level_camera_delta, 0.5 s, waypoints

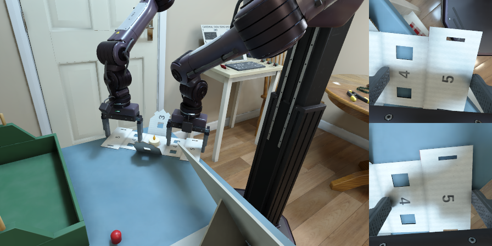R -184 446 686, 3 100 -1, -98 4 18, 110. L 37 446 648, -4 100 0, 98 4 -18, 110. Base. Camera 462, 3 48 87, 100 -7 0

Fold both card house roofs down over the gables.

R496499502500499499500 L504498501500499501499 B500500500
